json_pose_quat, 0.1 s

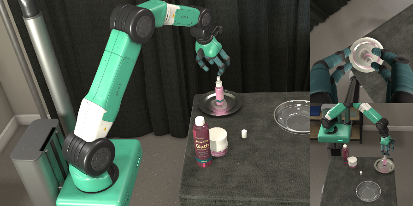R 396 519 161, 16 27 -95, 85 -53 0, 44, tips 18 -30 146, 18 30 146, -18 30 147, -18 -30 147. Camera 521 -832 1001, -22 78 -58, 97 17 -15
{"arm": {"position": [0.396, 0.519, 0.161], "rotation": [0.078, -0.864, -0.478, -0.137], "gripper": 0.044, "thumb": [0.018, -0.030, 0.146], "index": [0.018, 0.030, 0.146], "middle": [-0.018, 0.030, 0.147], "ring": [-0.018, -0.030, 0.147]}}

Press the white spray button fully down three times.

{"arm": {"position": [0.390, 0.523, 0.155], "rotation": [0.079, -0.864, -0.479, -0.137], "ring": [-0.018, -0.029, 0.147]}}
